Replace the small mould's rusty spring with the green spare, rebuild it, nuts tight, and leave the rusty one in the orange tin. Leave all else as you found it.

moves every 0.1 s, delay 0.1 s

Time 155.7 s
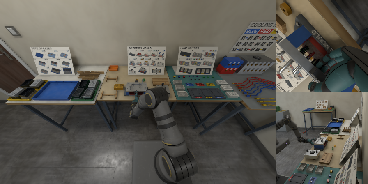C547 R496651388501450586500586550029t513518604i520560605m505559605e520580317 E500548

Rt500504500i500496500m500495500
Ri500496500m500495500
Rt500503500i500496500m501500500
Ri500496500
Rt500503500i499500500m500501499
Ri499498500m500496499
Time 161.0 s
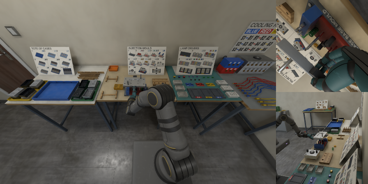C547 R488635385501448586498586552017t513526603i521554605m506557605e520570309 E500548

R447497488
R447497488i497486496m498483493e477516501
R447497487e477518501
R448498487502499500500
R447498487
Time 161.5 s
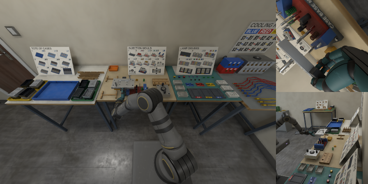C547 R464635380501448585497585552017t513526603i520555605m505556605e510577309 E500548

R447497487
R447497487503499500500
R449501487
R452507488
R460515490
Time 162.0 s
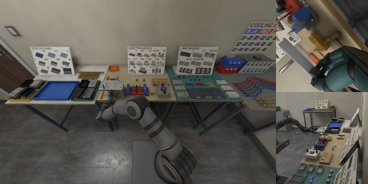C547 R441636375500448585497585552017t513526603i520555606m505556605e497588306 E500548

R471525494e480539494
R483532497
R493536499
R498535500
R501533501
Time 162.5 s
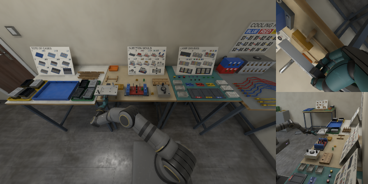C547 R432651373500448585497585552017t513526603i520555606m505556605e490604304 E500548

R501527501502499501500
R502519501
R502510501
hold
R501498500
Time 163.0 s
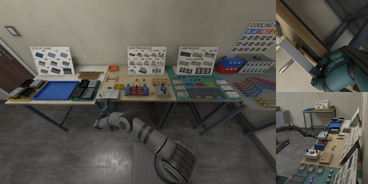C547 R432660373500448585496585552017t513526603i520555606m505556605e488612303 E500548

hold
Rt501519493i498486495
hold
hold
hold
R502495500
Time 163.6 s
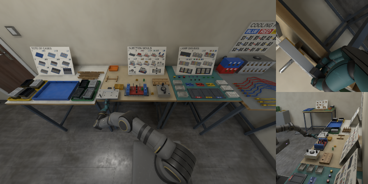C547 R432660373500448585496585552017t513526603i520555605m505556605e488612302 E500548

hold
hold
hold
R502497500502501499500
R503499500502502498500
R503501500502502498500
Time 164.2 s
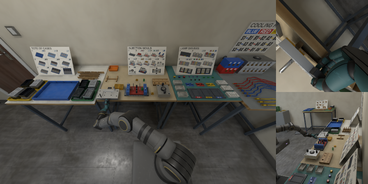C547 R433660373500448586498585552017t513526603i520555605m505556605e488611302 E500548

R502503500
R501503500
R501504500500500499500t501514495i499489496m500487495
Rt500505499i500496499m500496499
Rt500499500i500501500m500501500
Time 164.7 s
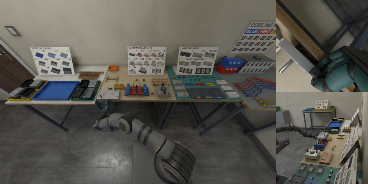C547 R433662373500449586500586551017t513526604i520554605m505556605e488613302 E500548

Rt500499500
Rt500499500i499502500m500503500
Rt500498500i500502500m500503500
Rt500495500i500505500m500505500
Rt500493500i500505500m500503500
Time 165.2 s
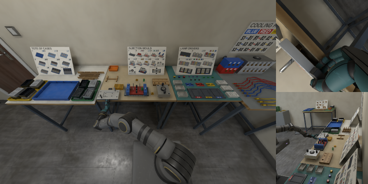C547 R433662373500448586500586552023t513523604i520558605m505559605e488614302 E500548

Rt500495501
Ri500501500
hold
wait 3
R500500500
hold
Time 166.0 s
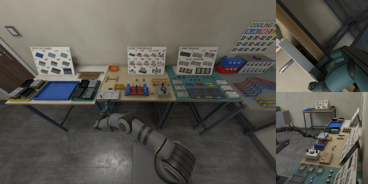C547 R433662373500448586500586552032t513518605i520562605m505562605e488614302 E500548

hold
hold
R501499494
R501499486
R501499474e498493499
R501495466
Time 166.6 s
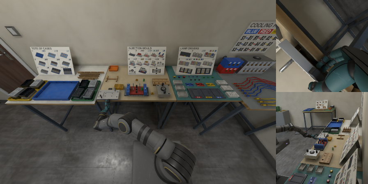C547 R432663370500448586500586552032t513518605i520562605m505562605e487613301 E500548

R501477467
R501458473
R501445481
R502444487e510457500
R502455492
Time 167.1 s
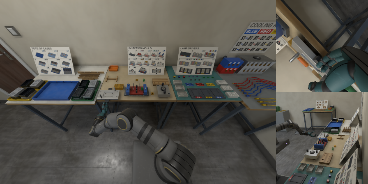C547 R432649358499448586500586552032t513518605i520562605m505562605e489597301 E500548

R501469495
R501483497
hold
hold
hold
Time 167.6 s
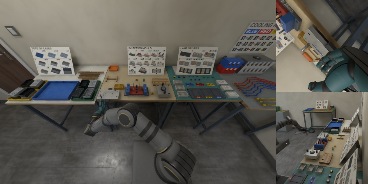C547 R433638356500448586500586552032t513518605i520562605m505562605e491591301 E500548

hold
R504500504499501500500
R512501511498504500500
R526502521495509499500
R542504531492515499500
R559505540489521498500e518489514
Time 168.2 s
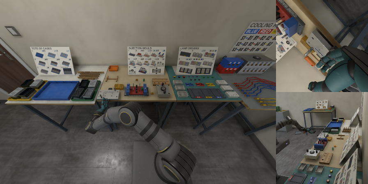C547 R440639362507453588505588547032t513518605i520562605m505562605e493589303 E500548

R577507546486526499500e523485515
R594508547483531501500e529482517
R610509544481536504500e537480518
R624510535479541507500e542479517
R634510523478545512500e547477515
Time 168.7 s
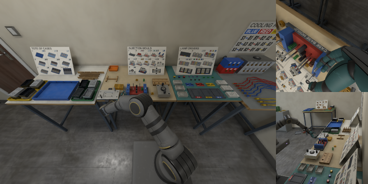C547 R483644381549475583519597518032t513518605i520562605m505562605e507582311 E500548

R639510508479549517500e552475511
R637509492481552523500e556474506
R631507477484555528500e557474499
R620505465489556533500e558473492
R606501459496558536500e557473485
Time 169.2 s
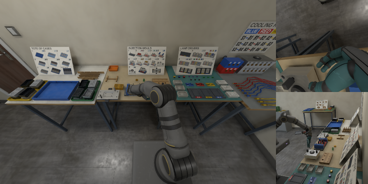C547 R542649375595519526484598487032t513518605i520562605m505562605e530570312 E500548

R591498457502558537500e554474479
R576493459509557538500e549475472
R563489464514554537500e543476466
R553483471520552535500e536477462
R548478478524549532500e528479460
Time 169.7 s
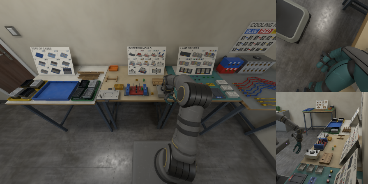C547 R574648356562569462440572534032t513518605i520562605m505562605e551559300 E500548

R547473484527546527500e521480459
R548470487528543522500e514483460
R550467489528541516500
R550467489527538512500
R548467489524534509500
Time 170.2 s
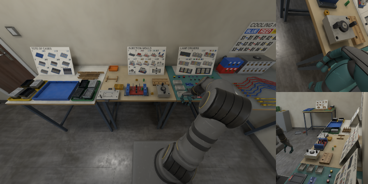C547 R593636350511596475464528589032t513518605i520562605m505562605e557552283 E500548

R543470488521529506500
R537474488517524504500
R529480489513519502500
R521486492509513501500
R512492495505507500500
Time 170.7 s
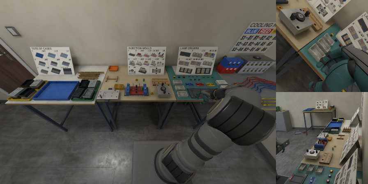C547 R608626346500600498498502600032t513518605i520562605m505562605e555549275 E500548

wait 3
R500500501500500500500
hold
B501501500
B503506500
B506513500
